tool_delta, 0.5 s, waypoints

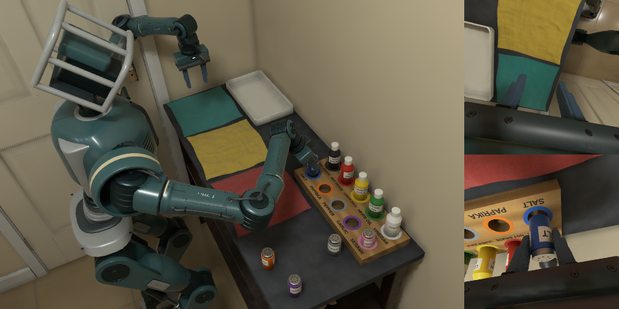R 152 1016 993, 45 87 19, -40 1 92, 35. L -216 841 1261, 1 100 0, -92 1 -39, 50. Base. Camera 1897, -8 69 72, 99 11 0

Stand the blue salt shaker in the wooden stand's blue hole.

R506499512500500500495 B500500500
